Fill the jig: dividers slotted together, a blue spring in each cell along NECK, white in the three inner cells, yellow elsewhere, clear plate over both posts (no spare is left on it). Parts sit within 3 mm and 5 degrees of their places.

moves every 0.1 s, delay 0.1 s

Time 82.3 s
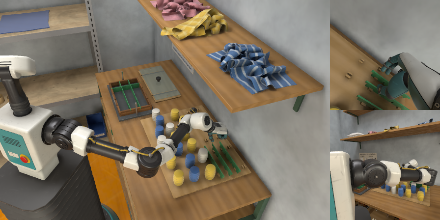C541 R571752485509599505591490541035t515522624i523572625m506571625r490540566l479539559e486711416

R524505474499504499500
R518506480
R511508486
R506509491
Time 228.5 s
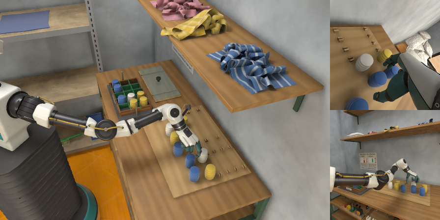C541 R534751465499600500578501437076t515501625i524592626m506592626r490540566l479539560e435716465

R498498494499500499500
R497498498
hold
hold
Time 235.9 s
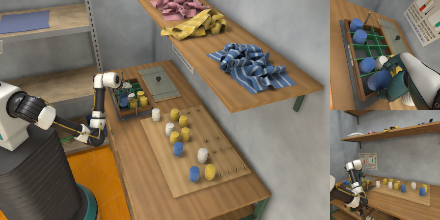C541 R439747565501600500541500591045t515511624i524570625m507571625r490543556l478542551e407754489

R499519500
R499520499
R499518499
R498516500
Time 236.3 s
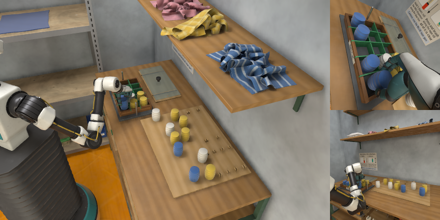C541 R439756566503600500541499591045t515511624i524570625m507571625r490543556l478542551e404758487

R498511500
R498507500
R499503500
hold
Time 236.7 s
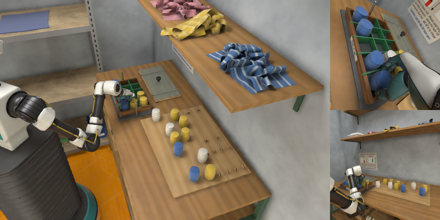C541 R439761566503600500541499591045t515511624i524570625m507571625r490543556l478542551e401760485

hold
Rt500512499i500495499m499492497
Rt500504500i500498500m500497499
Rt500499500i500501500m500501500
Rt500497500i500504500m500504500
Rt500495500i500505500m500505500
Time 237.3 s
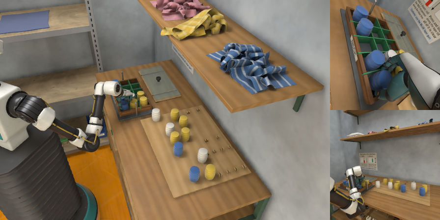C541 R439762566503600500541499591047t515509624i524571625m506572625r490543556l478542551e401760485

Rt500485500i500521500m500523500r500498503l501498503
Rt500489500m500519500r500499503l501497505
Rt500497500i499514500r500498506l501498506
R498497499r500499503
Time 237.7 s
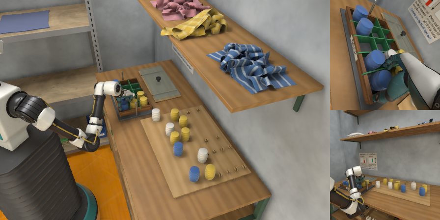C541 R439762566503600500541499591079t515497625i524591626m506591625r490542559l479540554e401760485

R498489499r500500502l500500504
R500480499r500500502l500500502
R506470497500501500500l500500502
R513466492500503500500r500500502
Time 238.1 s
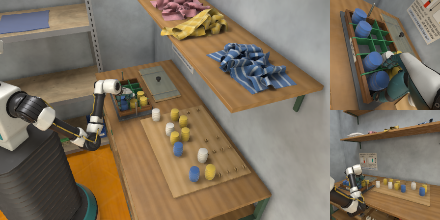C541 R439757566503600500541499591077t515501625i523593626m506593625r490541562l478539558e403759486

R525470484501508500500r500500502
R535478478501514500500r500500502
R539488477500519500500
R537494479500520500500r500499501
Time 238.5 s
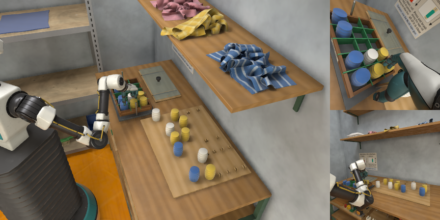C541 R451747559503600500553498584077t515501625i523593626m506593625r490541565l478539559e414750480

R532498481500520500500r500499501
R528499481500520500500
R527499480501521500500
R527499479501521500500
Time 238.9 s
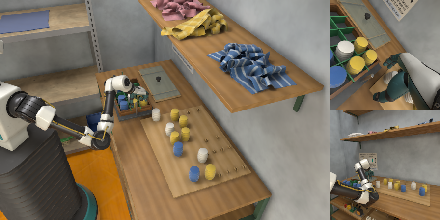C541 R464747552502600500575499566077t515501625i523593626m506593625r490540566l478539559e420744474

R527500478500521500500
R526500477500520500500
R525500476500520499500
R525499475500520499500
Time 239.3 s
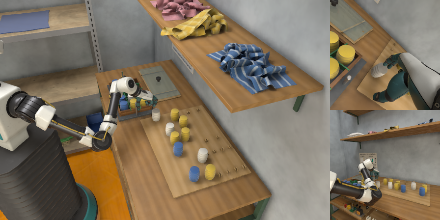C541 R476748543501600500591499542077t515501625i523593626m506593625r490540566l478539559e423740469

R525499473500521500500
R525499472500521500500
R524500471500521500500
R524500470500520500500
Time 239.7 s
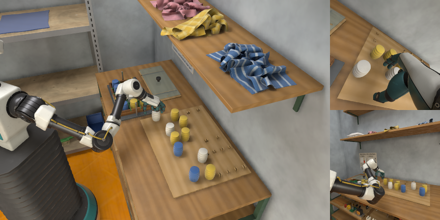C541 R485748534501600500598499518077t515501625i523593626m506593625r490540566l478539559e426736465

R524500468500520500500
R523500467500520500500
R523499466500521500500
R523499465500521500500
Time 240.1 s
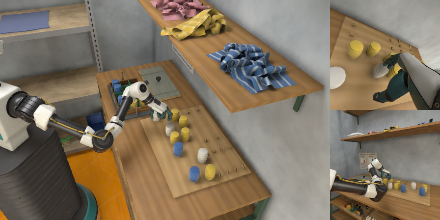C541 R497749520501600500599499487077t515501625i523593626m506593625r490540566l478539559e428731461

R522500463500520500500
R522500462499520500500
R522500460499521500500
R521500460500520500500
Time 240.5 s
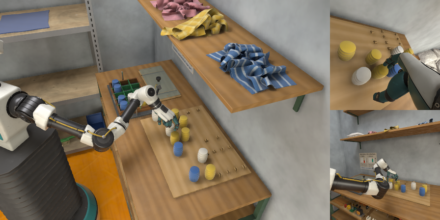C541 R507750505500600500591500459077t515501625i523593626m506593625r490540566l478539559e430726458

R520500460500518500500
R519499461500515499500
R516499465500510499500
R512499472500505499500
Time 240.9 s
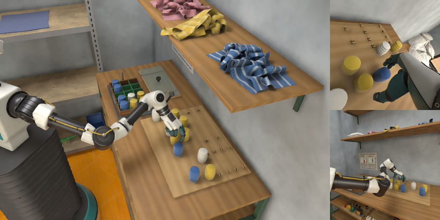C541 R515750492500600500580500440077t515501625i523593626m506593625r490540566l478539559e432722458

R508499478499502500500
R505498483
R502499490
hold
